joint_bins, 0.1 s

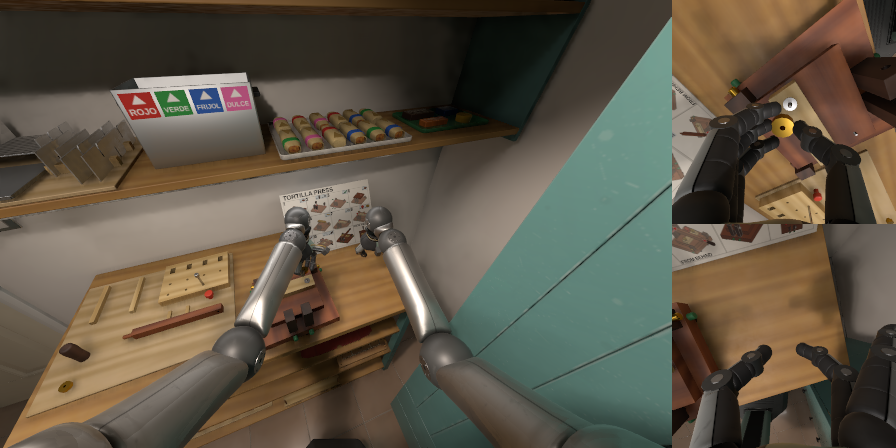R joints 34 -2 -14 75 -9 -91 103, 701 -133 173, 30 -4 -95, 14 -99 8, 27, tips 0 -23 145, 23 101 130, 0 22 147, -23 101 131. L joints 36 -6 -13 67 10 -104 -13, 648 114 148, -1 0 -100, -95 30 1, 21, tips 0 19 145, 23 -12 145, 0 -20 147, -23 -11 145. Torso joints 936. Base. Head 0 41. Camera 141 0 810, 75 0 -66, 0 -100 0

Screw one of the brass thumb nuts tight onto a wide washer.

128 128 128 128 128 128 128 55 128 128 128 128 128 128 128 128 128 128 128 128 128 128 128 127 128 129 128 13 128 129 128 128 128 128 128 128 128 128 128 128 128 128 128 128 128 128
